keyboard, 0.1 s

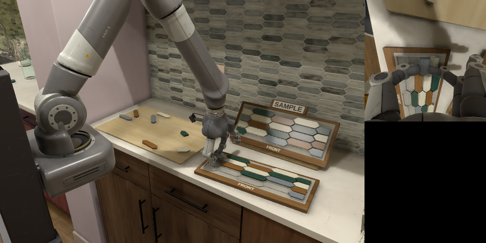R 109 581 933, 7 99 10, 55 -12 83, 16, tips 0 -23 158, 30 111 168, 0 17 160, -30 110 168. Base. Camera 620, -1 43 90, 100 3 0

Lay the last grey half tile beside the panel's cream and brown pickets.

> f4 x15
